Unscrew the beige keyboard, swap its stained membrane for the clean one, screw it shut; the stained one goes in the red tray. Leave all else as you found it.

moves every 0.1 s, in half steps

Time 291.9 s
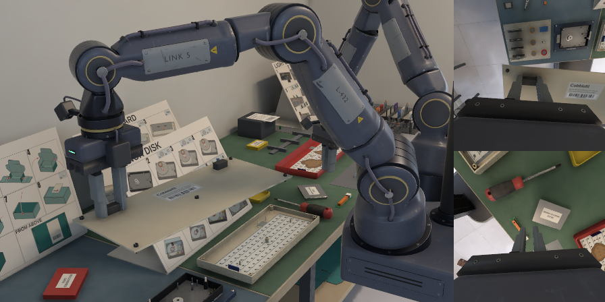C520 R574665656497600498446500584013e602537632 L451602459501600500569499572027e523537488

R582504613503466499500e551522555
R583508614503468499500
R580512613503468499500
R578518607504470497500
R569524594504474497500
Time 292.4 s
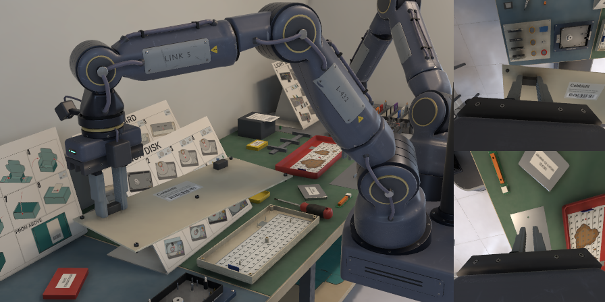C520 R595668685499600499424500565013e614544646 L451602459501600500569499572027e523537488

R560530584503480499500
R543538560502484501500
R525544532502490501500
R513540515501494498500
R505522504
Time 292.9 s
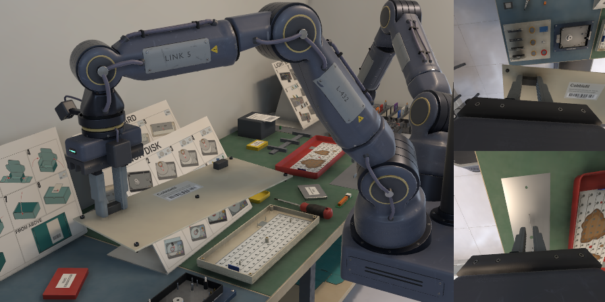C520 R605678699500600499416500555013e618555656 L451602459501600500569499572027e523537488

R502508501
R501502498
hold
hold
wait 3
R502498496
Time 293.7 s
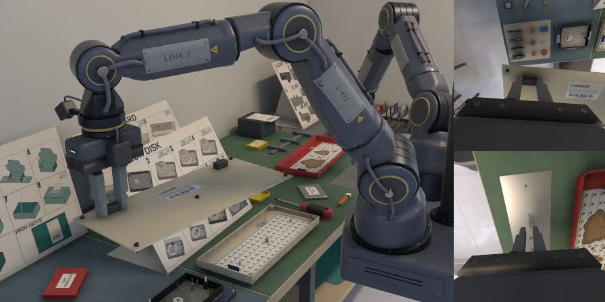C520 R605679699501600500416501554013e618556657 L451602459501600500569499572027e523537488

hold
hold
hold
R500522500501500503500
R499542502
R500550500502498501500
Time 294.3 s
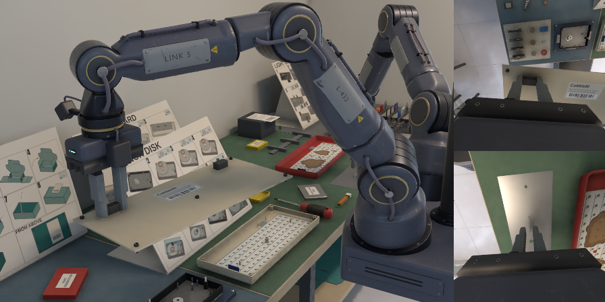C520 R604684699500600500416500554013e618559659 L451602459501600500569499572027e523537488

R500540500
R501522498
hold
hold
R502500501500500500487
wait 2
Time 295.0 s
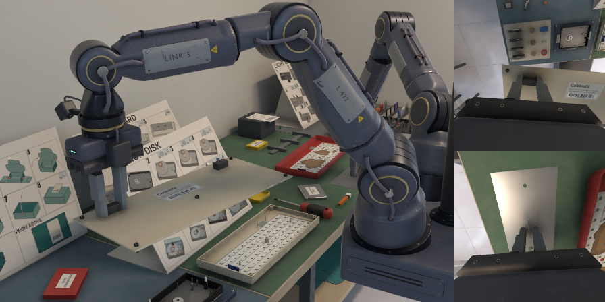C520 R604689699500600501416499554013e617563661 L451602459501600500569499572027e523537488

hold
R501498498
hold
R501494498
R501484498e494490493
R500470500
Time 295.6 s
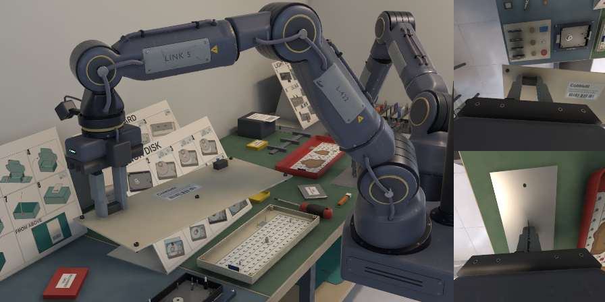C520 R604688699500600500416499554002e617562660 L451602459501600500569499572027e523537488

R503458499
R504460500
R503478499
hold
R500498500
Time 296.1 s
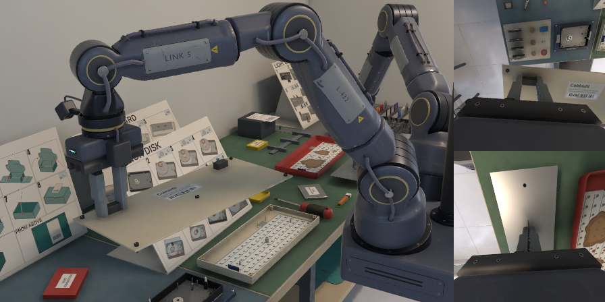C520 R604682699500600500416499554002e618558658 L451602459501600500569499572027e523537488

hold
hold
R503472499
R499448497
R493440488
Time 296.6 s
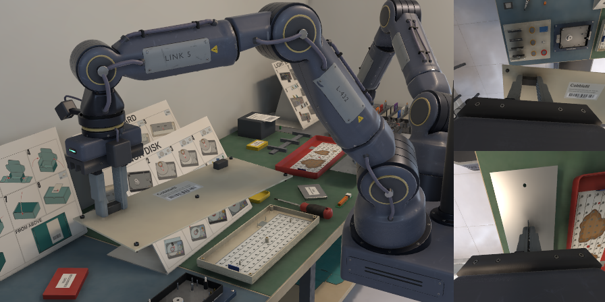C520 R604675699499600501416499554002e618554655 L451602459501600500569499572027e523537488

R484450473
R469460452
R457468436
R445474419
R437480409500502500500
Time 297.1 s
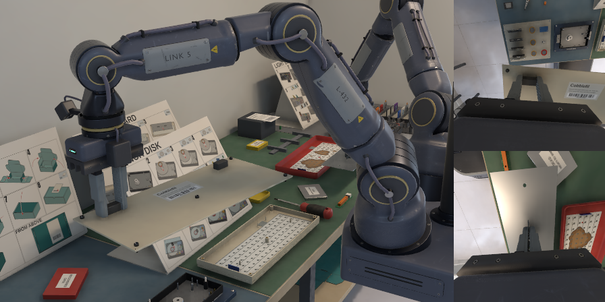C520 R593666683500600501416499554002e616544646 L451602459501600500569499572027e523537488

R429484398e456468453
R425488392
R425490392
R425494392
R425496392
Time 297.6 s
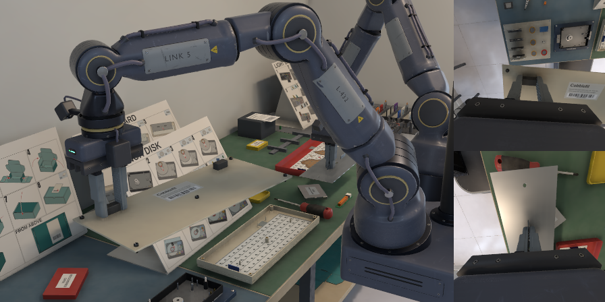C520 R573665655500600501416499555002e604537633 L451602459501600500569499572027e523537488

R426498390
R426498390500500500500
R427498393e434498434
R423498391
R423498391500502500500
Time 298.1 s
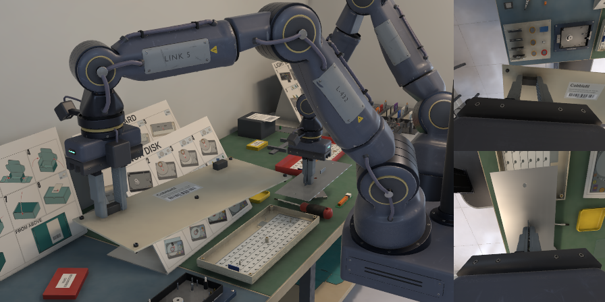C520 R554665629500600501416500555002e587536617 L451602459501600500569499572027e523537488

R424500389
R427502393
R428504395
R427504393
R427508393e452530422
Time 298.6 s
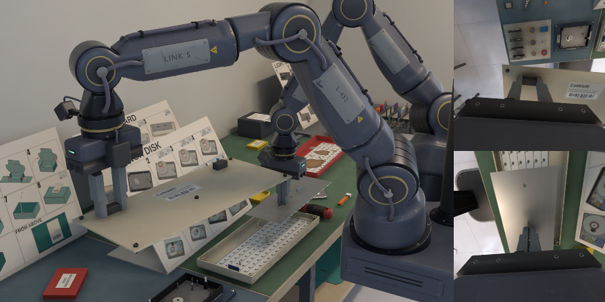C520 R532666597500600501417500556002e573540598 L451602459501600500569499572027e523537488

R430512399500500500500e454534423
R439518409e458538434
R446522422500500500500
R459526441
R468532454
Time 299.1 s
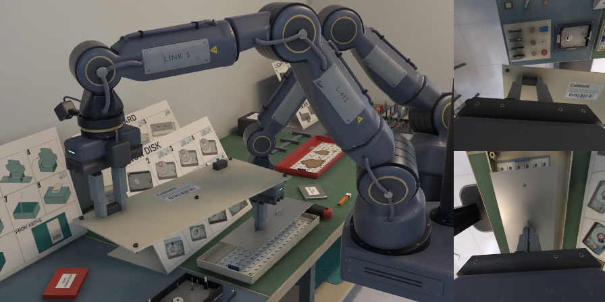C520 R517673576501600501417500556002e562549582 L451602459501600500569499572027e524537488

R484540477
R495544491
R502530501
R504512502
R502502501
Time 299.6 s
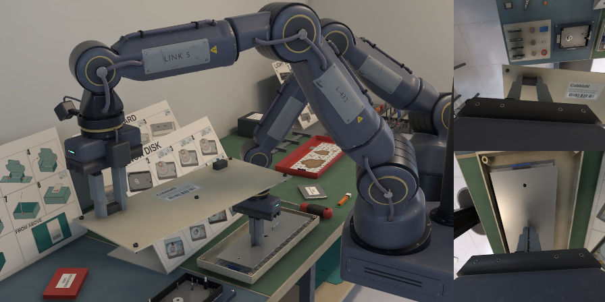C520 R515681574501600501417500556002e557556579 L451602459501600500569499572027e524537488

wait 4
R504496502
hold
R503496504
hold
hold
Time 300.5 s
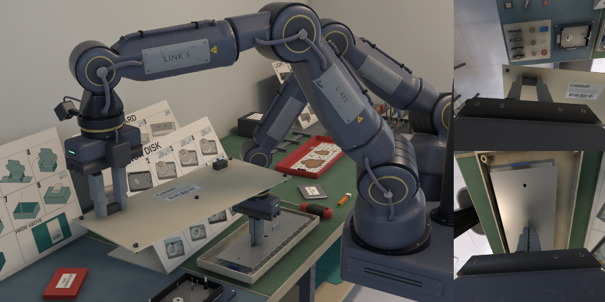C520 R515681574501600501417500556002e557557580 L451602459501600500569499572027e524537488

hold
R504498500
R507498499
R509498500
R506500501
R504504502
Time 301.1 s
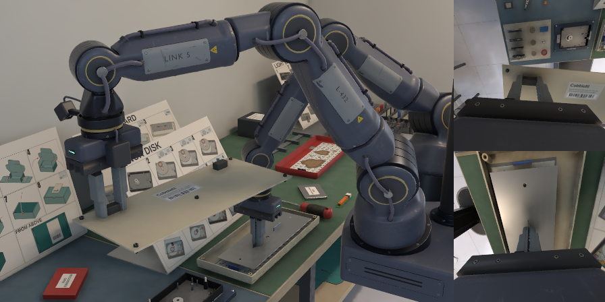C520 R516682574501600501417500556002e557556579 L451602459501600500569499572027e524537488

R502508501
R502496501
hold
hold
hold
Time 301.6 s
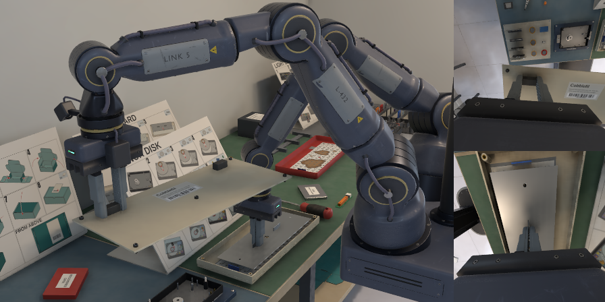C520 R516682574501600501417500556002e557557580 L451602459501600500569499572027e524537488

L504496500
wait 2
R504498500
hold
R502498501
R500498500500502500500
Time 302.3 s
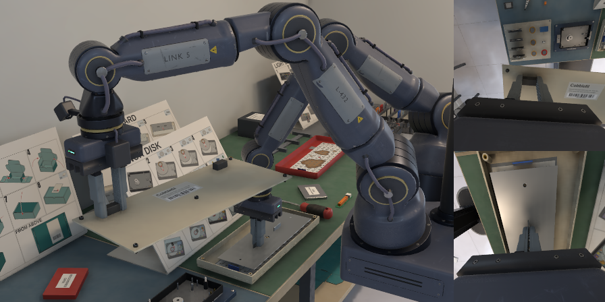C520 R516682574501600501417500556002e557557579 L451602459501600500569499572027e523537488

hold
R501498498
R504498497
R505496498
R506496501
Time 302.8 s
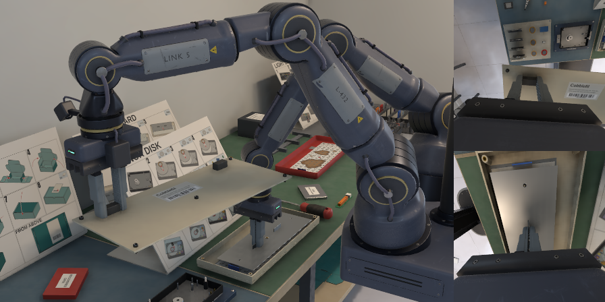C520 R515682573500600500417500556002e557557579 L451602459501600500569499572027e523537488

hold
R505498503
R503498504
hold
R502498501
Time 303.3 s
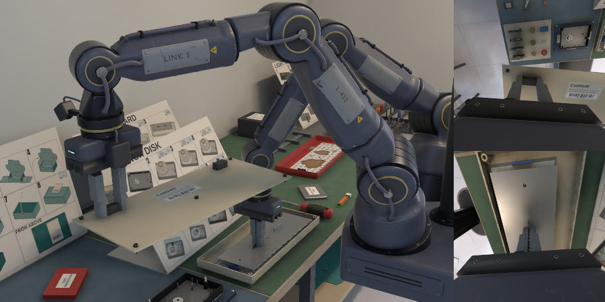C520 R516682574500600500417500556002e557557579 L451602459501600500569499572027e524537488

R503500499
R503502499
R502504501
R502508501
R502508501
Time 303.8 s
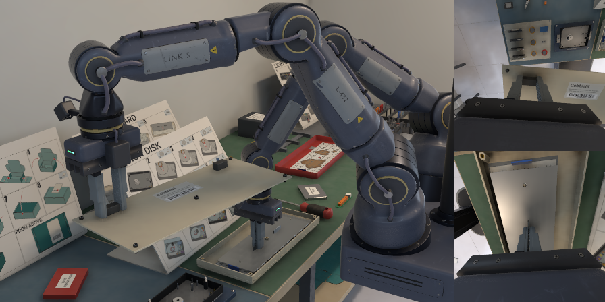C520 R516684574501600501417500556002e556558579 L451602459501600500569499572027e523537488

R503508499
R503504499
hold
R502496501
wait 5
R504498500500500500512
hold
hold
R502498501
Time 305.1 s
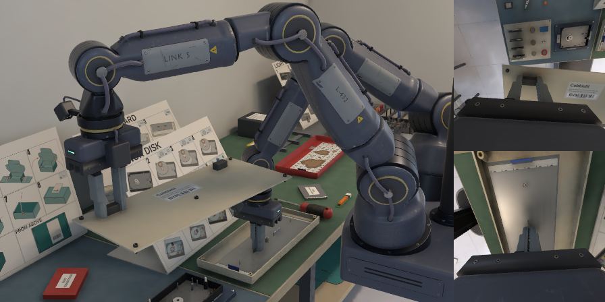C520 R516685574500600500417500556002e556559579 L451602459501600500569499572027e523537488

hold
hold
R502490501
R502466501
R505446503500504500500
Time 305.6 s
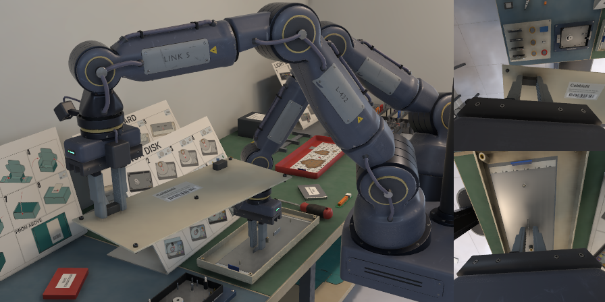C520 R515682574501600500417500556014e557557579 L451602459501600500569499572027e523537488

R511438510500514500500
R523446522500526500509
R535456539500538500500
R548466553500550500500
R561474568500564500500
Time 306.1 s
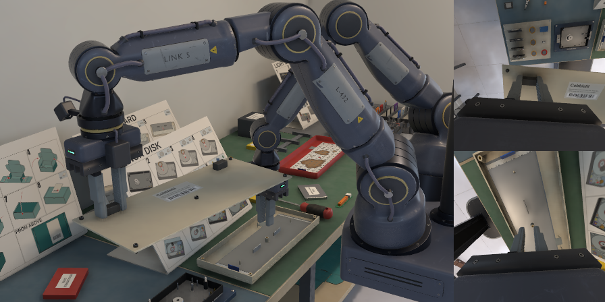C520 R522669581500600500436500577023e566545583 L451602459501600500569499572027e523537488

R570480577500574500500
R570486577500576500500
R567490573500576500500
R567492573500578500500e523482513
R564494572501578498500e519486511
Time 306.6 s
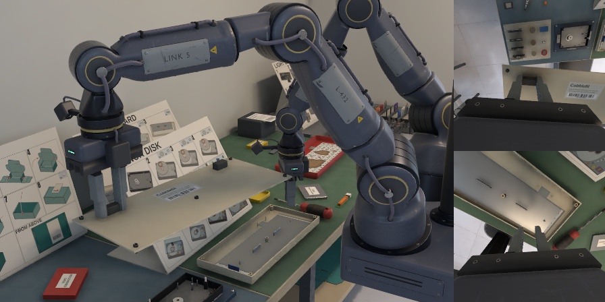C520 R540665601500600500502500600023e575538589 L451602459501600500569499572027e523537488

R561496568501576498500e515488520
R563496569502576501500e513490524
R564498570502578501500
R563500569500578500500
R561500568500578500500
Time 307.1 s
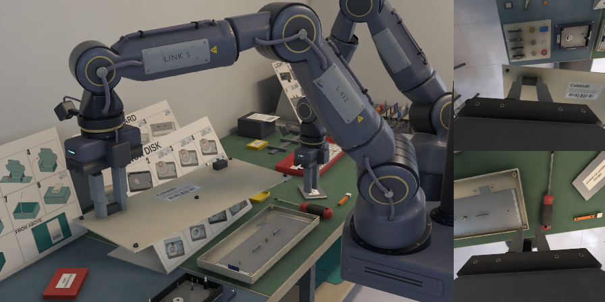C520 R556665619500600500567500574023e579535596 L451602459501600500569499572027e523537488

R562500571500578500500
R565502573500578500500
R564504572500576500500
R567506573501578498500
R569510574501578498500
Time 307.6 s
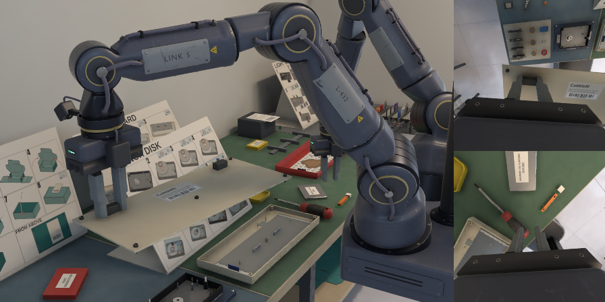C520 R571666636500600500598500518023e581536608 L451602459501600500569499572027e523537488

R570516577502574501500e499520555
R568522576502570501500e500526562
R560528566500560500500e499530564
R544534547500544500500
R527542528500530500500
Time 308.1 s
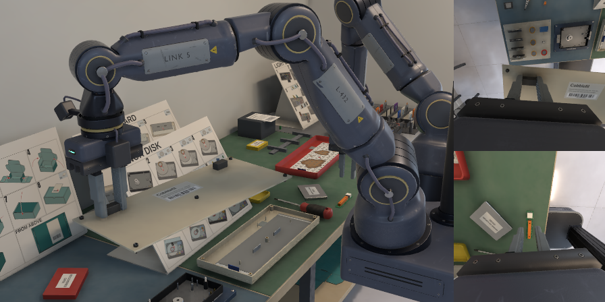C520 R587671655500600500590500456023e581543624 L451602459501600500569499572027e523537488

R514542513500520500500
R506526505
R502512501
hold
hold
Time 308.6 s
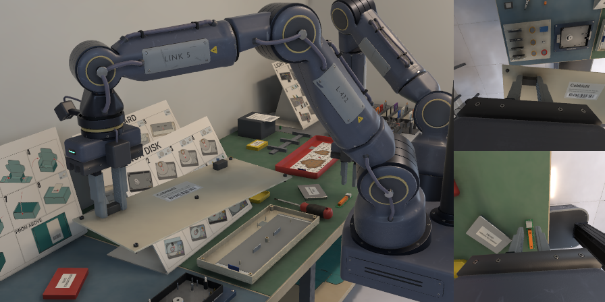C520 R590679658500600500584500446023e581547631 L451602459501600500569499572027e523537488

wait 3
R503500499
hold
hold
R502520501
R501542503502500501500
R501548503
R502538501
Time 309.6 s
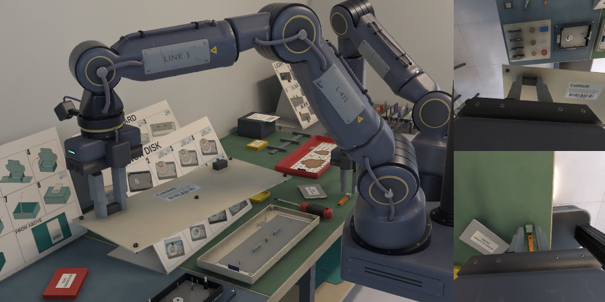C520 R590685658500600501584500446023e582552637 L451602459501600500569499572027e523537488

R502520501
hold
hold
R503500499500500500477
hold
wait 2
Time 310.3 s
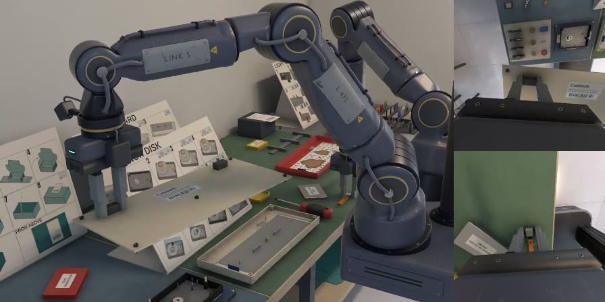C520 R589689658500600501584500446018e582554640 L451602459501600500569499572027e523537488

hold
hold
R502496501
R502488501
R503478499
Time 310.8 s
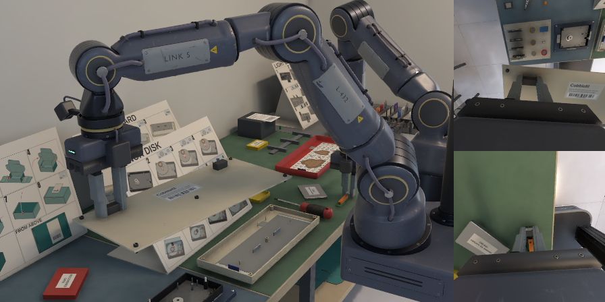C520 R590687658500600501584500446013e582553639 L451602459501600500569499572027e523537488

R503468499
R503462499
R502472501
hold
R502500501
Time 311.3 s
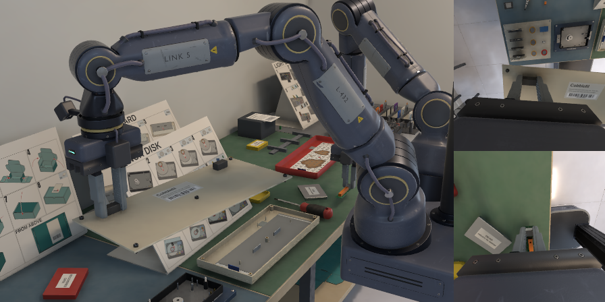C520 R590681658500600501584500446013e582549633 L451602459501600500569499572027e523537488

hold
hold
hold
R503480499
R501462498
R495452496
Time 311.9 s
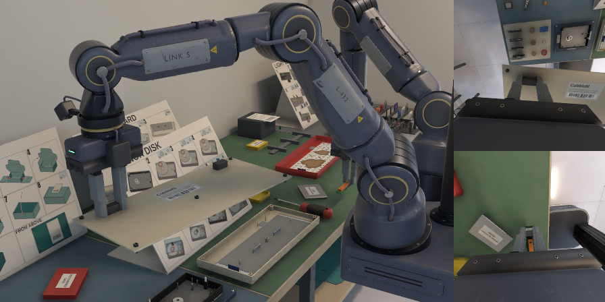C520 R589676658500600501584501446013e582546629 L451602459501600500569499572027e523537488

R491454491
R480460486
R470466479
R461476475
R458482472e474496448
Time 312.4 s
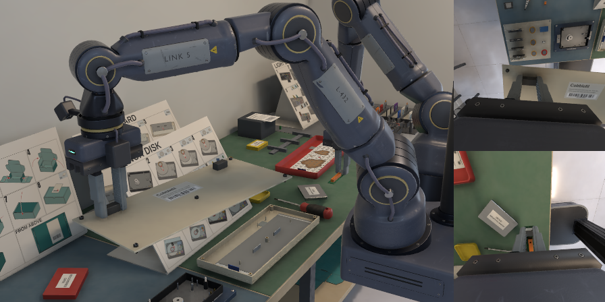C520 R581667653500600501584500446013e579540616 L451602459501600500569499572027e523537488

R453486469e473500445
R445486466e474502443
R443490462e475504444
R439492460e477508445
R437496460499502502500e477510445
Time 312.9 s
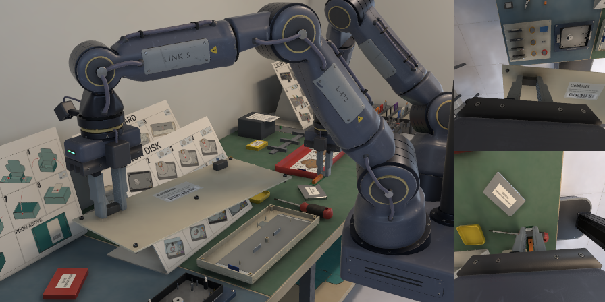C520 R566664643500600501584500446013e572541600 L451602459501600500569499572027e523537488

R437496460e476514447
R437498460
R439500460
R437502460
R439504460
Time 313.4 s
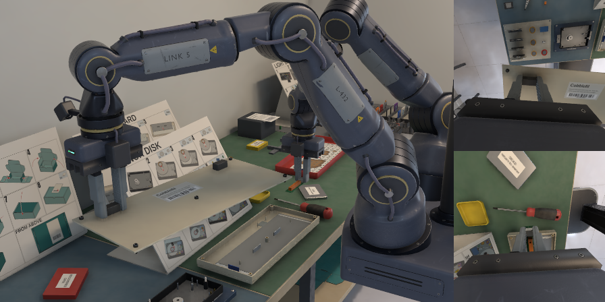C520 R548664632500600501584500445013e566545586 L451602459501600500569499572027e523537488

R439506460
R441508461
R445510466
R451514468497502501500
R456518471
